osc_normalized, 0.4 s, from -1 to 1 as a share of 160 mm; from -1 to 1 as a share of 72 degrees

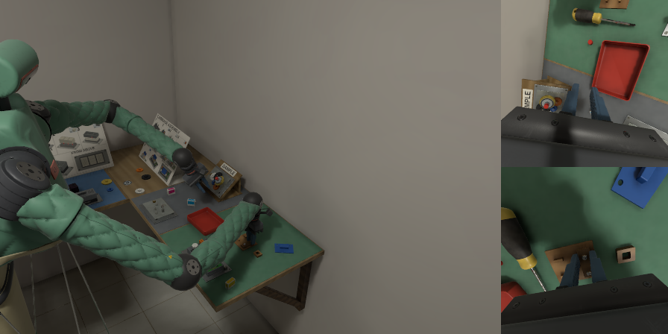R 877 -16 24, 0 0 -100, 21 -98 0, 20. L 745 243 176, 49 0 -87, -85 -22 -48, 22. Base. Camera 285 -1253 1177, 37 79 -49, 92 -40 4

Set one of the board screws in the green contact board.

[0.002, -0.001, 0.002, 0.000, 0.002, 0.000, 1.00, 0.000, 0.000, 0.000, 0.000, 0.000, 0.000, 0.60, 0.000, 0.000, 0.000]
